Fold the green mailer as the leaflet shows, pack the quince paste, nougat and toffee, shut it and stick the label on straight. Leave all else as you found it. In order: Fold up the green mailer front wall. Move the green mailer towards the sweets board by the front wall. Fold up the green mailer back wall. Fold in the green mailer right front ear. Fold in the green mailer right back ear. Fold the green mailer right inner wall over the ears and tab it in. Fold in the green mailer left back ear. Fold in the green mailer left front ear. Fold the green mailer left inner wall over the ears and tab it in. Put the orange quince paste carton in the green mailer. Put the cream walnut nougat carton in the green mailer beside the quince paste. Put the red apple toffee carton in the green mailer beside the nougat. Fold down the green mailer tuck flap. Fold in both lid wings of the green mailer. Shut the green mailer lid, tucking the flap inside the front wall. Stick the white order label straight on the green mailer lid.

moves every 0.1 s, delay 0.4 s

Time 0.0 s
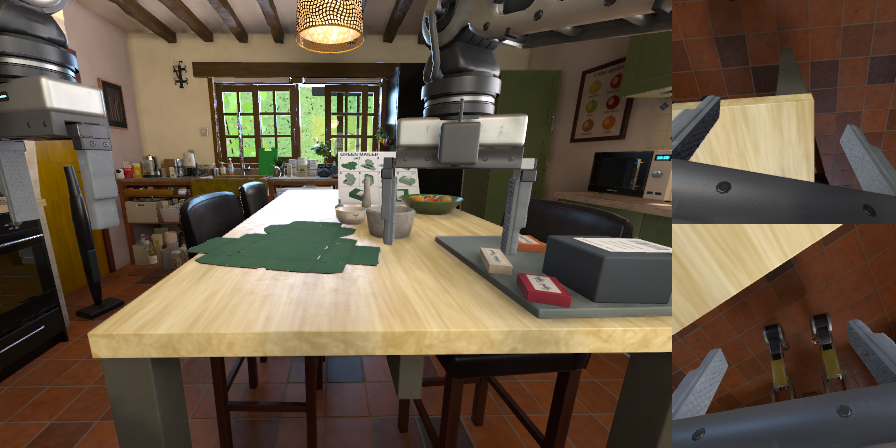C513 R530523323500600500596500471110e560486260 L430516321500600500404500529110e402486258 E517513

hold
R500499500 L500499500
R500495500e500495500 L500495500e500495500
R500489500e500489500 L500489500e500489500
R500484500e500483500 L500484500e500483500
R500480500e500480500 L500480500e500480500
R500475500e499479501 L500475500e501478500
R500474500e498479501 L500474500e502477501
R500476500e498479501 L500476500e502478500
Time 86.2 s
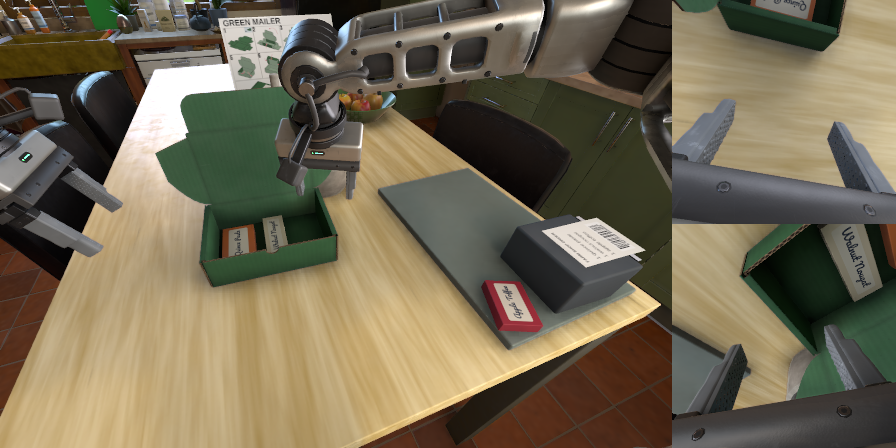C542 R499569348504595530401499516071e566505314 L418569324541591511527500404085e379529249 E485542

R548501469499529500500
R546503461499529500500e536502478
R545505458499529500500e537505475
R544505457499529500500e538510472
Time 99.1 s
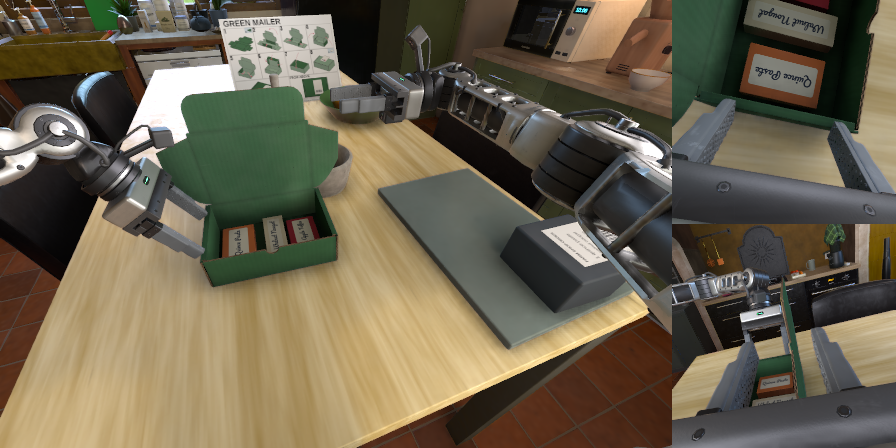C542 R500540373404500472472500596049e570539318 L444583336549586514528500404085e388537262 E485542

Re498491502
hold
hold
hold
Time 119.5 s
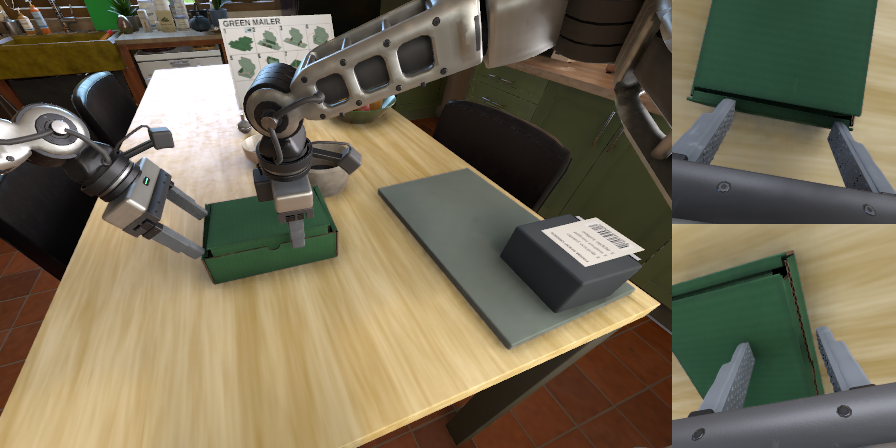C542 R483581336497599512526512404058e550500314 L444583336549586515527501404085e388523263 E485542

hold
hold
R500495499 L499497499
R501484499498500500500 L500486500498500502500
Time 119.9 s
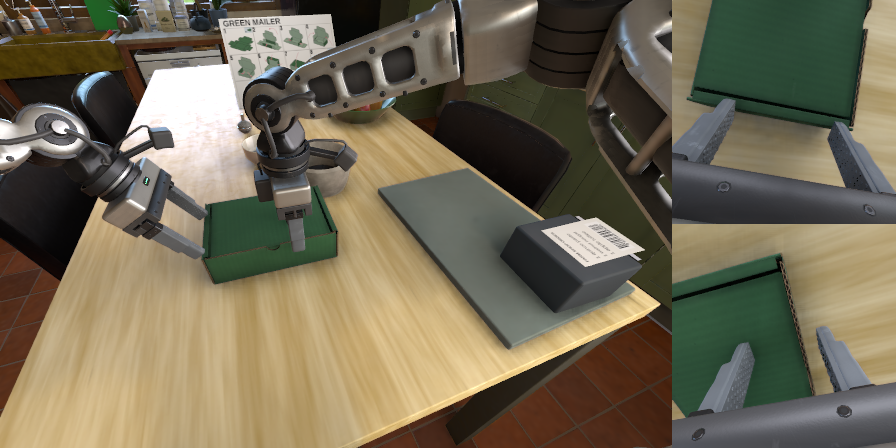C542 R483583336500600501526501404058e548505316 L444583336549586515527501404085e388523263 E485542

R505470500498502501500 L501472503497494502500e505480502
R513463498497505502500 L503466505496487503491
R528470497495509505500e537486493 L505474509493477504500
R541482496492513508492e554493492 L507485512490470506489
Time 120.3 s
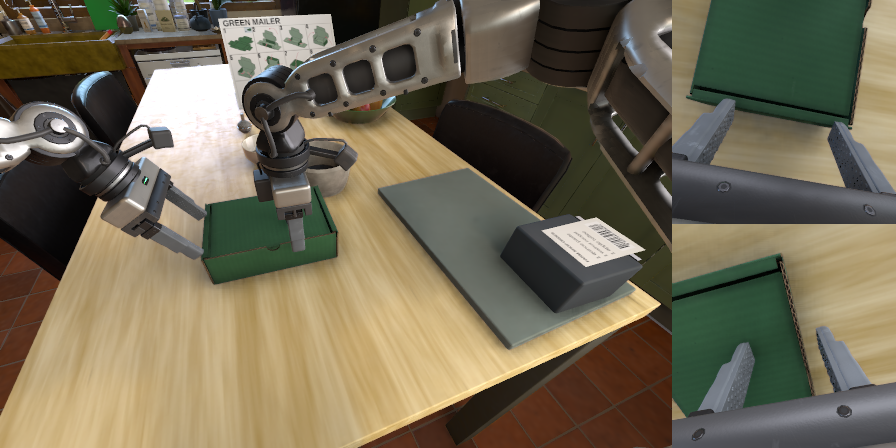C542 R483582335500600501527500404057e549505315 L444582335548586514527500404085e388522262 E485542

R551490495490517510500 L508491514488466507500
R555493494490518510500 L507492514488464507491
R555494494490519511500 L506494512488463507500
R554494494490519511494 L506493512489463507492
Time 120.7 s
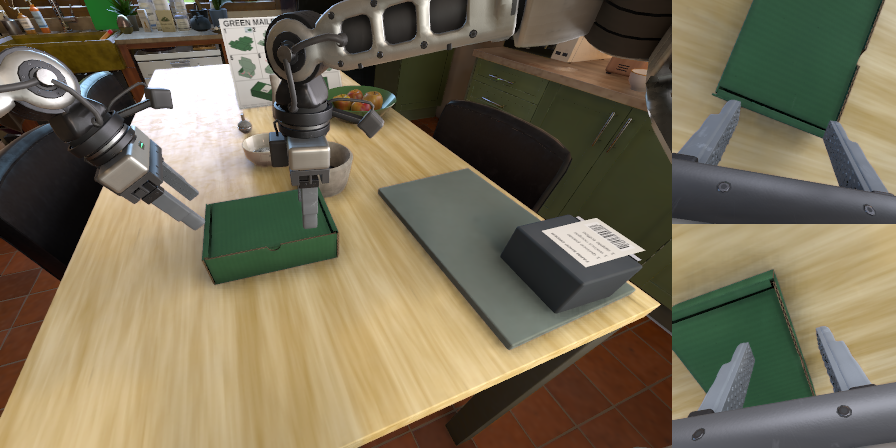C542 R492569334495600495517496402057e558499313 L445571338540590517550494414068e391514264 E485542

R555494495490519511500 L507493512489463507500
R555494495490518510500e553523463 L508493511488463507491
R555494495489518510500e547525460 L508493510488464507500e542493518
R555493496489518510495e541528459 L507493509489467506493e541498517
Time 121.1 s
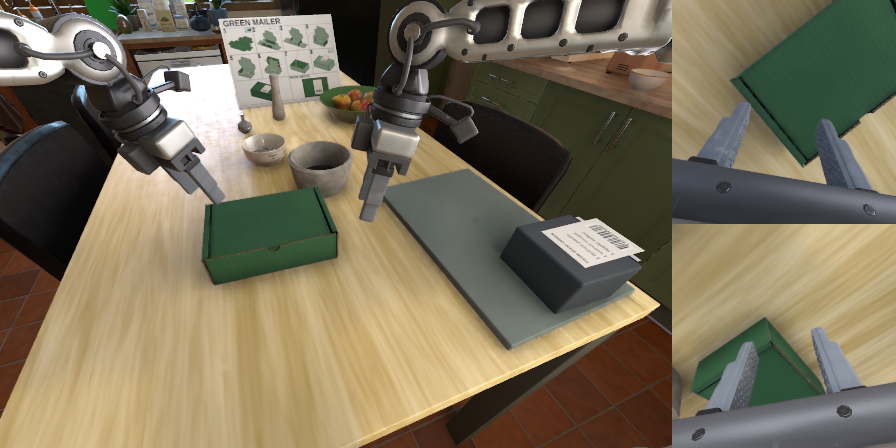C542 R514566332476596485492483402043e586503306 L448568344521596517587489452051e402504270 E485542

R556495497490519511500 L506494507492474505500
R555497496490519511500 L504497505494482503500
R555500496490519510500 L502499503497490502500
R555502497490518510496
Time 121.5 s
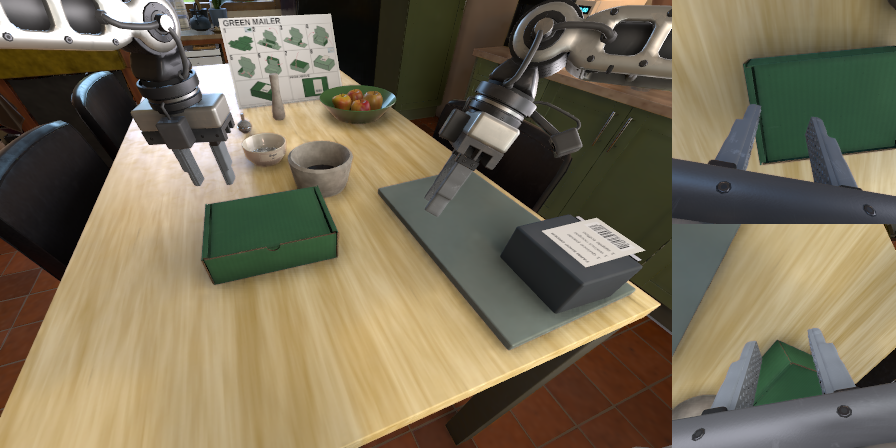C542 R538563330456588481470466411038e610513291 L451564348505600507600495504035e418500278 E485542

R556503498490518510500
R556503498489518510500
R556503498489519510500e504521477
R556503498490519511495e502519481
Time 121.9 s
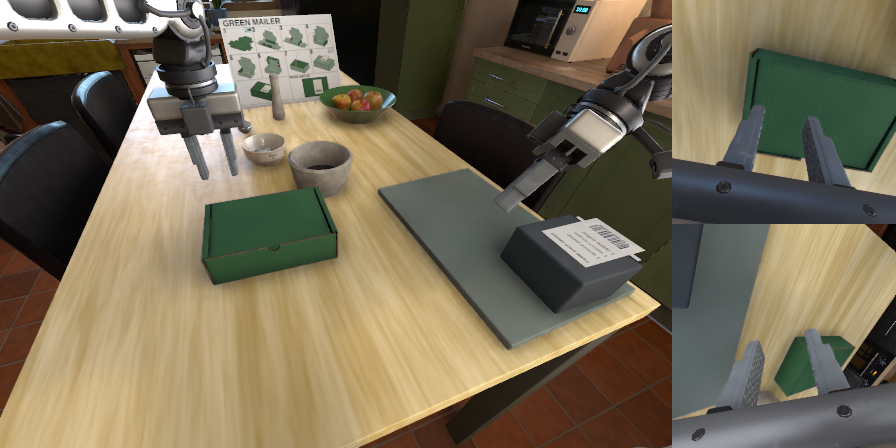C542 R561562328438576484455448428034e623527273 L453563350500600500596500527035e429501282 E485542

R556503499490519511500e501513487
R556503499490518510500
R555503499490518509500
R552503500491517509500
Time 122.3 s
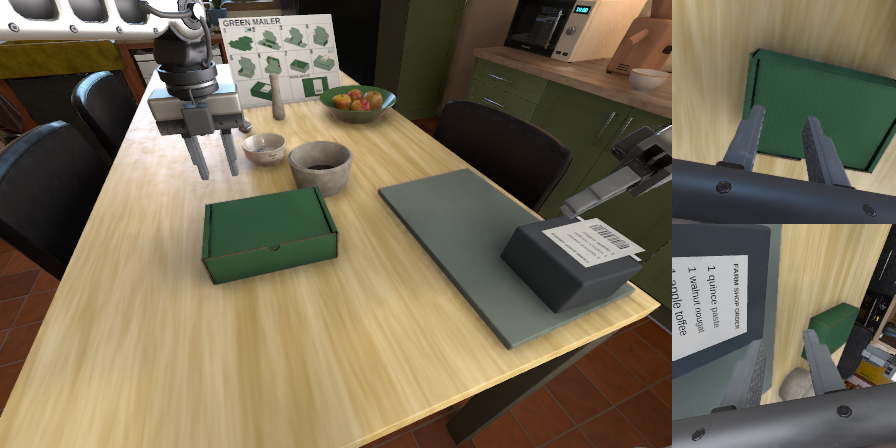C542 R585563327423563492448430451029e626537261 L453563350500600500596500527035e429501283 E485542

R541502500493513507500
R528501501495509504500
R514500502
R504500501499501500500
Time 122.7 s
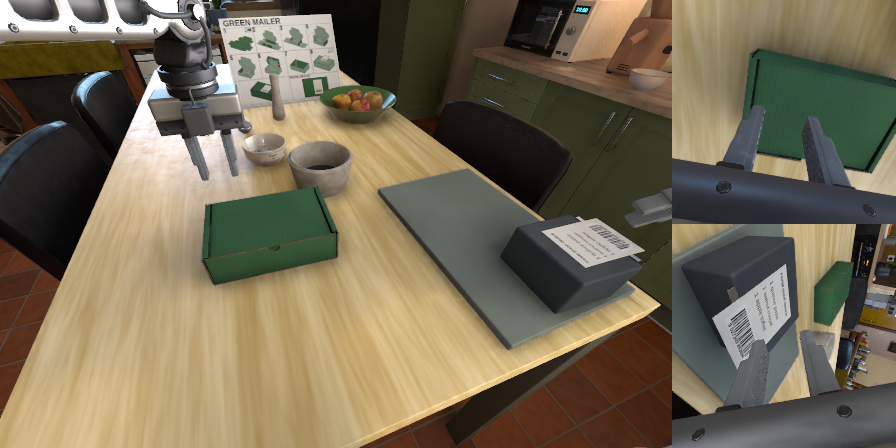C542 R608564326414550506450417476029e627541257 L453563350500600500596500527035e429501283 E485542

R500500501500500500500
hold
hold
hold
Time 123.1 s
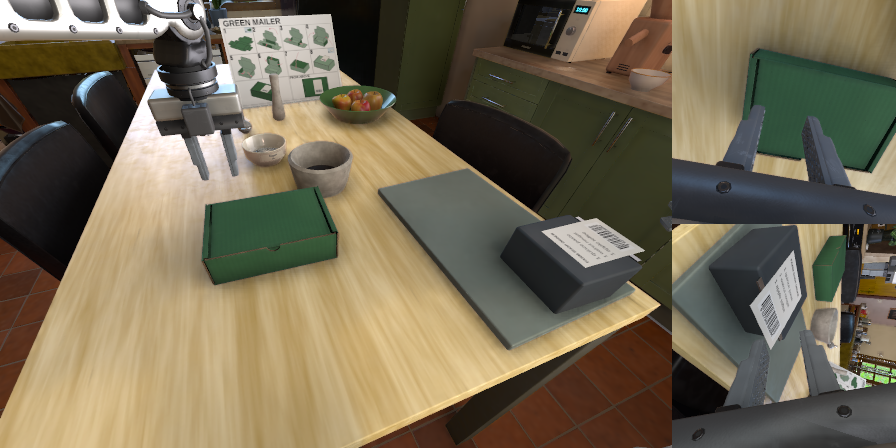C542 R619565326412546513453413486029e626539259 L453563350500600500596500527035e429501283 E485542

hold
R496506502499500502500
R491512505499500503496e501492504
R485517507499500504500e500491503 L500500500
R482518506499500504500e501494505
R483514502499500503500e501497499
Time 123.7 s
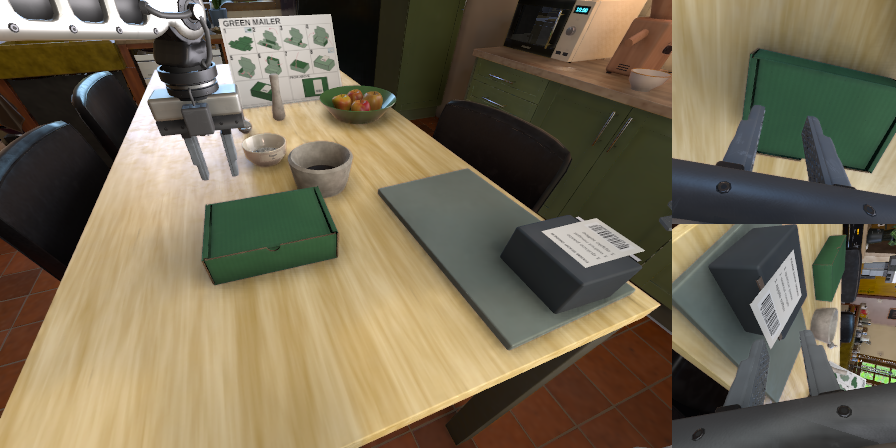C542 R618565327412545513453413486029e626539260 L453563350500600500596500527035e429501283 E485542

R485509499e501501493
R488505498
R489504497500499500474
R489504497
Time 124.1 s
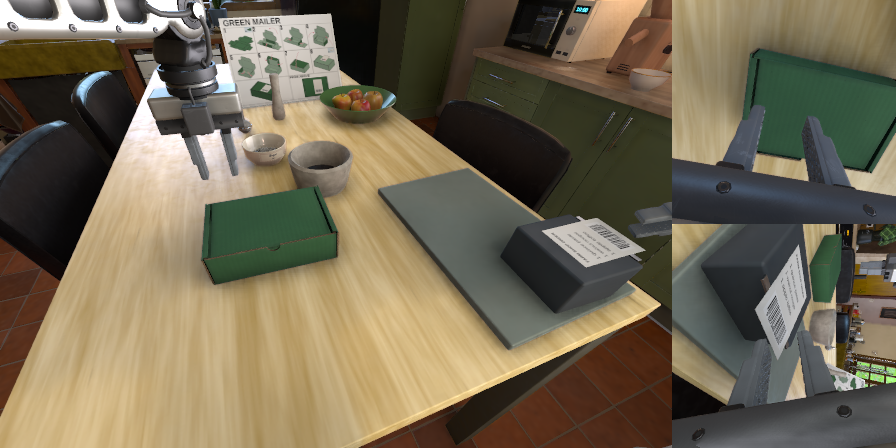C542 R612572329409540512458410488025e626536261 L453563350500600500596500527035e429501282 E485542

hold
hold
hold
hold
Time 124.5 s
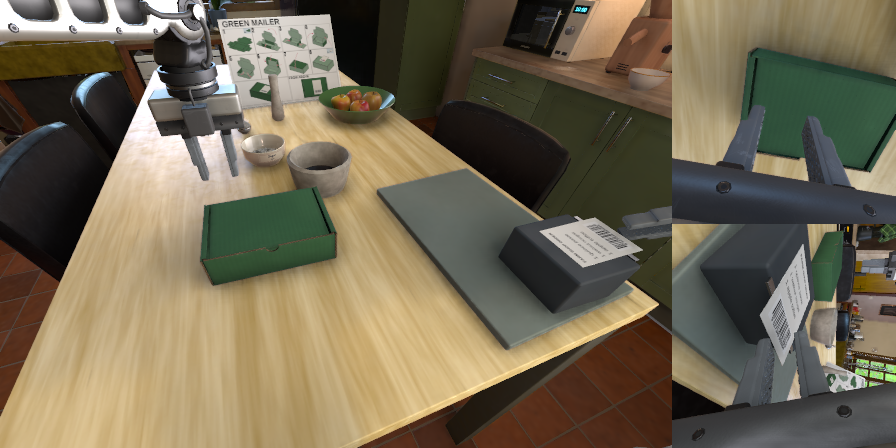C542 R610574328409540513458410488004e626536259 L453563350499600500596501527035e428501282 E485542

hold
hold
R502498500
R504494501
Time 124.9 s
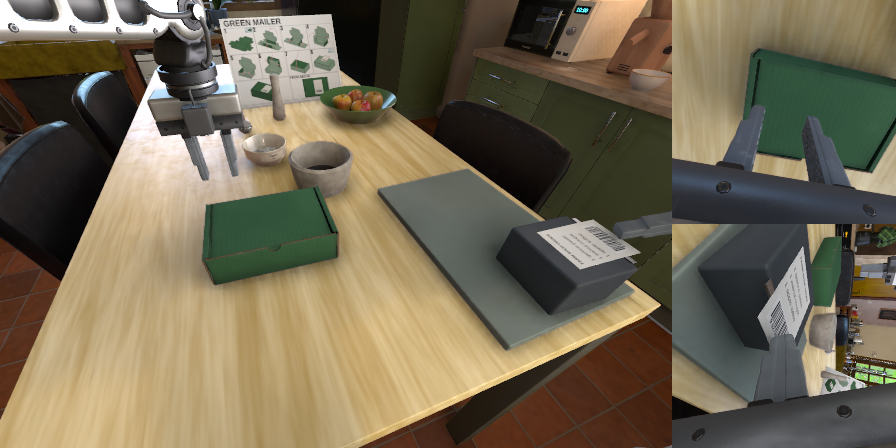C542 R607574328409540512459410488000e627536258 L453563350500600500596500527035e429501283 E485542

R506487502500500499500
R507479503501500497500
R509469505501500496500
R507463506501499496500
R491468510501498499500
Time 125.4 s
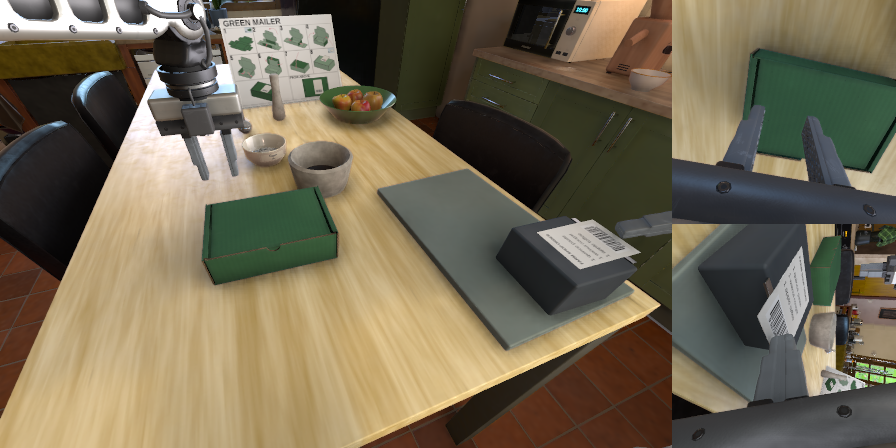C542 R608573328409540512459410488000e627536258 L453563350500600500596500527035e429501282 E485542

R473477513500497503500
R457486516499497506500
R448493517499497508500
R443497515498498508500
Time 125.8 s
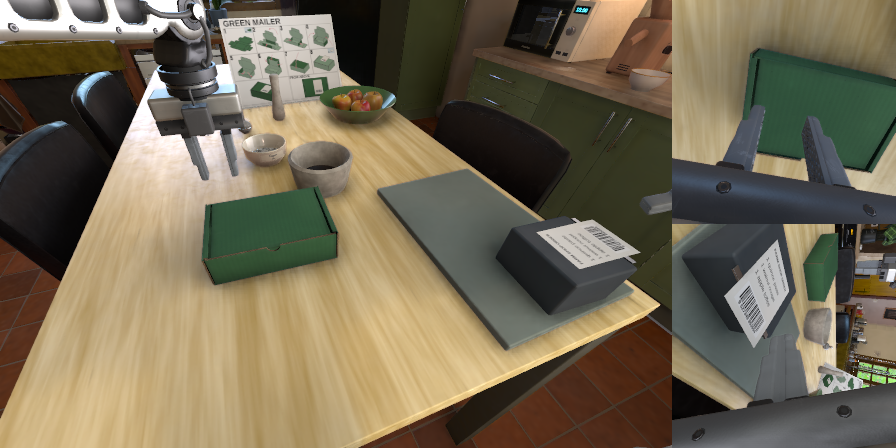C542 R612561330411544512455412487000e627535260 L453563350500600500596500527035e429501283 E485542

R442498514498500508500
R442498514498502507500
R442498514499503506500
R442499513500505504500
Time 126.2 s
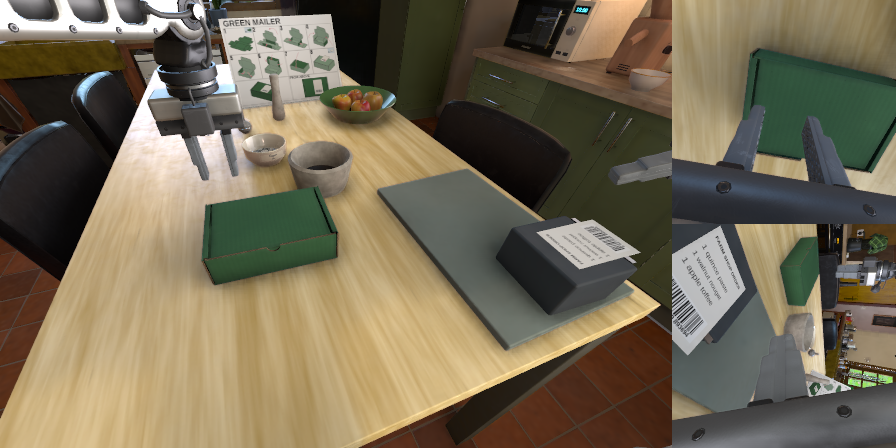C542 R596554336408538508461409486000e626534263 L453563350500600500596500527035e429501283 E485542

R442500513500506503500
R442500513500508502500
R442501512501510501500
R442501512502512501500
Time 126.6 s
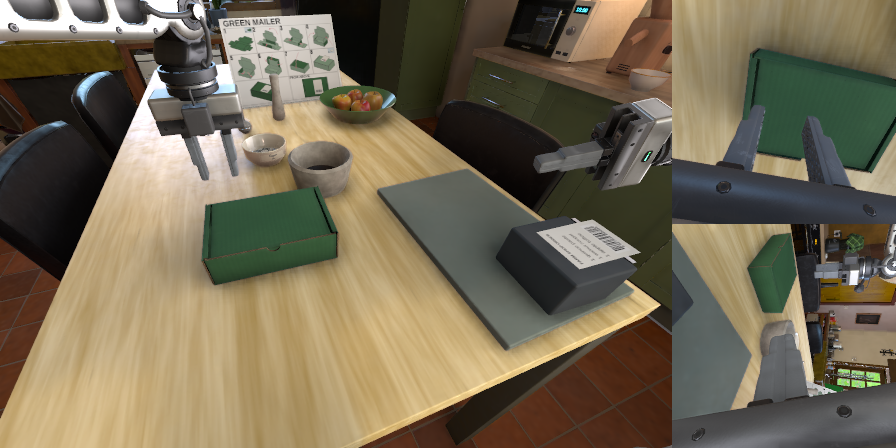C542 R571553342405529508470405488000e625532266 L453563350500600500596500527035e429501282 E485542

R442501511502513500500
R443501511502516499500e491492521 Le500500499
R445502511501518499500e488487525
R454501509501518499500e483478528
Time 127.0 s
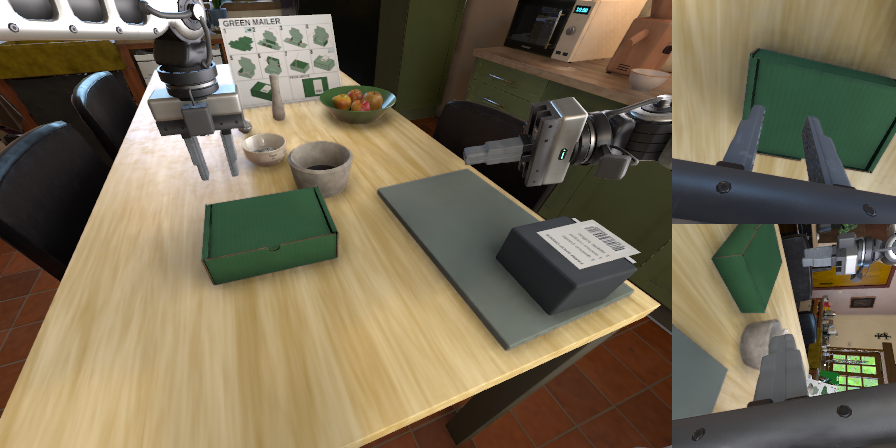C542 R546553347405526518472404491000e624531270 L453563350500600500596500527035e429501282 E485542

R463502507500516499500
R469500506500516499500
R469502507498518499500e460449533
R466507509496524498500e443452540
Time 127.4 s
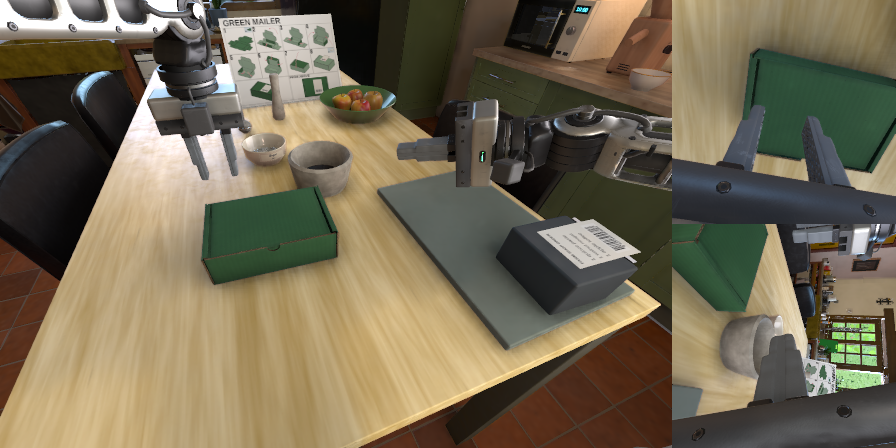C542 R522553352411526539470405495000e620528279 L453563350500600500596500527035e429501282 E485542

R464512510494530497500e429462544
R464516506493534495500e418477544
R466517500492536495500e408486536
R468515491493536496500e401492525
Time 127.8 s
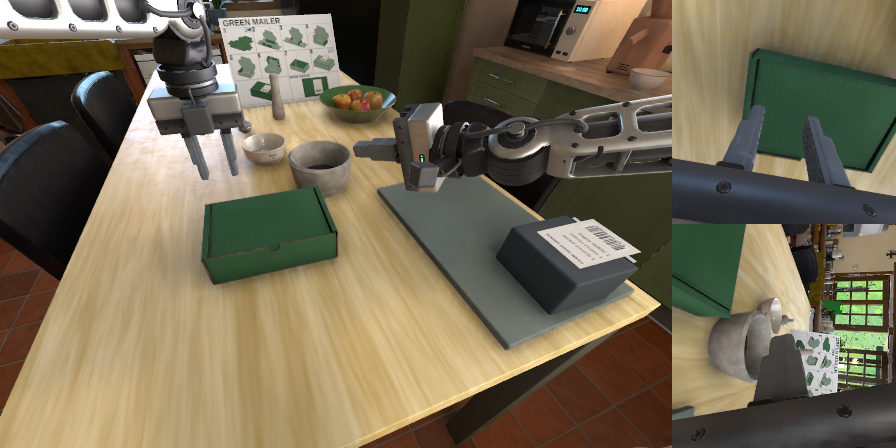C542 R507553355423527558469405504000e608510292 L453563350500600500596500527035e429501282 E485542

R468511482496535497500e402499513
R470508471499533497500e407508503
R474505465501529497500e420513495
R482502469502521498500e442512491
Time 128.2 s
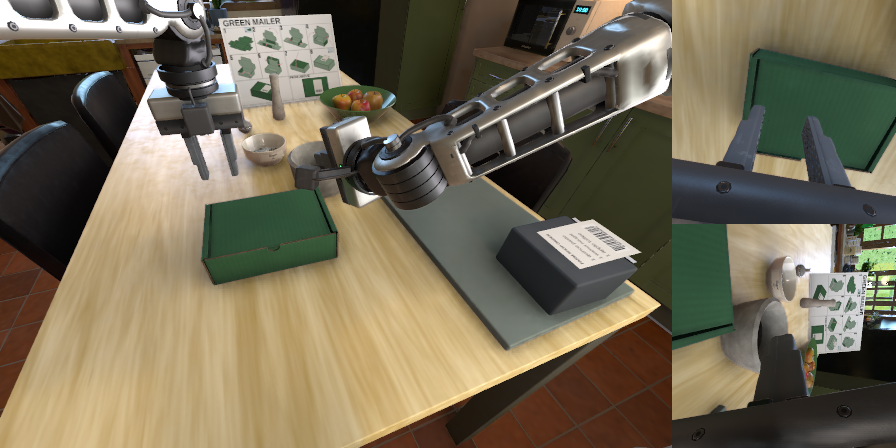C542 R492559357459538583472408528000e575498309 L453563350500600500596500527035e429501282 E485542

R489501479502513499500
R496501491
R499500498
R500500500500500500500
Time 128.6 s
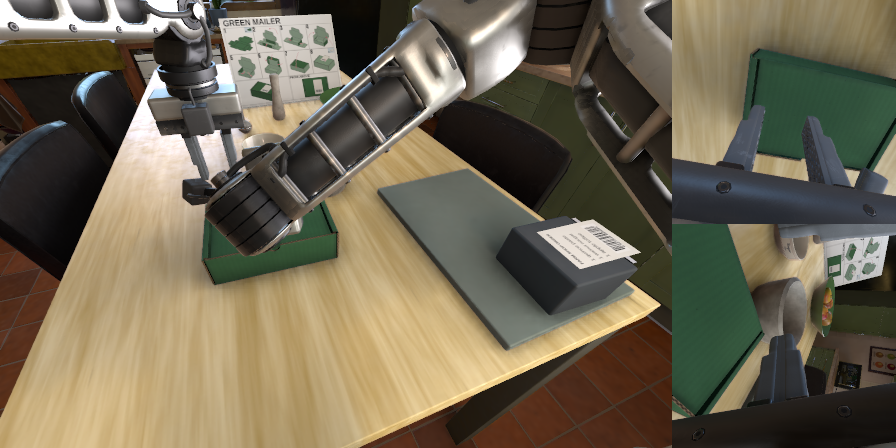C542 R479563346503541591485410541000e537501311 L453563350500600500596500527035e429501282 E485542

R500500500
R502500503500498500512
R507499512499493500500
R514497522499485501518
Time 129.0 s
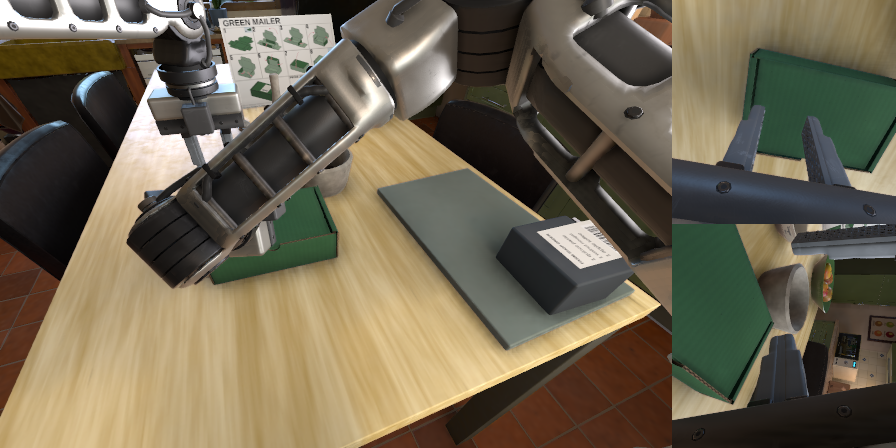C542 R476563341514540591489410541000e527503309 L453563350500600500596500527035e429501282 E485542

R524495532499475502500
R531493534500467503500
R534490526502464503500e601493492
R534488514504464503500e602503480
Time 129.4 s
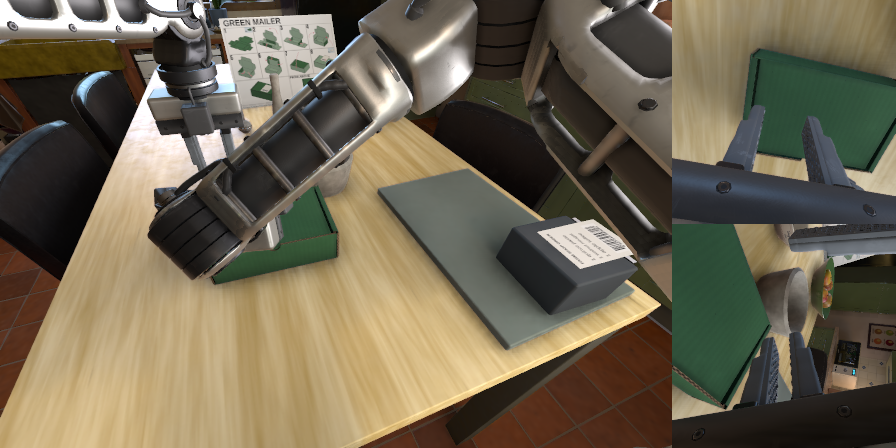C542 R478563344507540591486410541026e531502310 L453563350500600500596500527035e429501282 E485542

R534486504506464504500e601517469
R537486497507465504500
R540489493506468503500
R542491492505471503500
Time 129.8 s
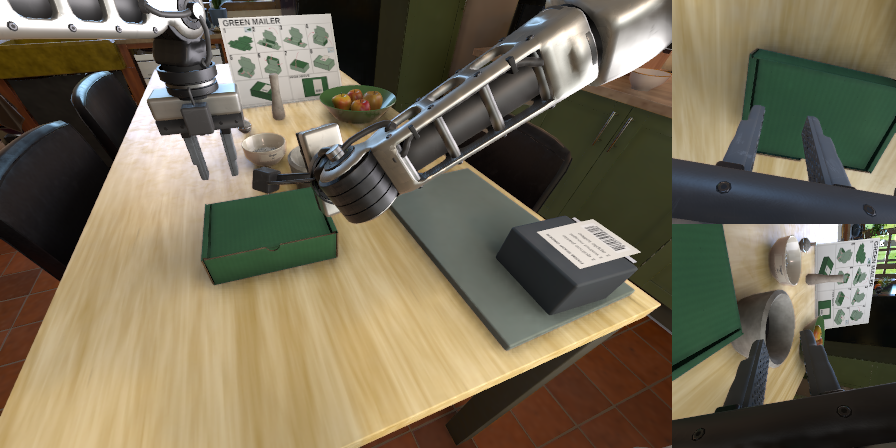C542 R491559356464538585472408529030e565498311 L453563350500600500596500527035e429501282 E485542

R545494490503473503500
R554498490501475502500
R561499489500477501500
R565498487500480501500
